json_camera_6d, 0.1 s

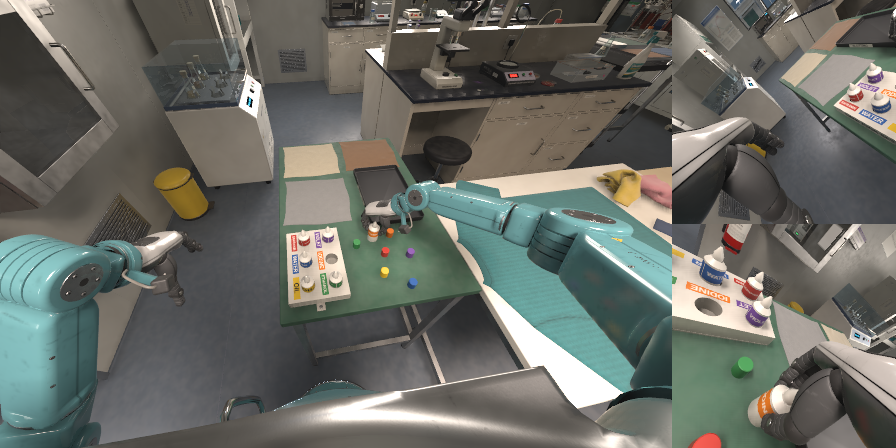R 124 17 740, 0 64 77, -82 -44 37, 28, tips 16 22 124, 21 66 126, 4 65 125. L -298 96 451, 0 64 77, 14 76 -64, 96, tips 15 12 123, 21 -106 124, 4 -106 125. Base. Head -8 50. Camera 1427, 0 -64 -77
{"right": {"position": [0.124, 0.017, 0.740], "rotation": [-0.574, 0.628, -0.526, -0.819, -0.440, 0.368], "gripper": 0.028, "thumb": [0.016, 0.022, 0.124], "index": [0.021, 0.066, 0.126], "middle": [0.004, 0.065, 0.125]}, "left": {"position": [-0.298, 0.096, 0.451], "rotation": [0.990, -0.106, 0.089, 0.138, 0.758, -0.638], "gripper": 0.096, "thumb": [0.015, 0.012, 0.123], "index": [0.021, -0.106, 0.124], "middle": [0.004, -0.106, 0.125]}, "base": [0.000, 0.000, 0.000], "head": [-0.139, 0.872]}

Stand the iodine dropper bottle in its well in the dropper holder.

{"right": {"position": [0.124, 0.012, 0.734], "rotation": [-0.574, 0.628, -0.526, -0.819, -0.440, 0.368], "gripper": 0.014, "thumb": [0.017, 0.036, 0.121], "index": [0.021, 0.057, 0.123], "middle": [0.004, 0.061, 0.124]}, "left": {"position": [-0.298, 0.096, 0.451], "rotation": [0.990, -0.106, 0.089, 0.138, 0.758, -0.638], "gripper": 0.096, "thumb": [0.015, 0.012, 0.123], "index": [0.021, -0.106, 0.124], "middle": [0.004, -0.106, 0.125]}, "base": [0.000, 0.000, 0.000], "head": [-0.141, 0.872]}
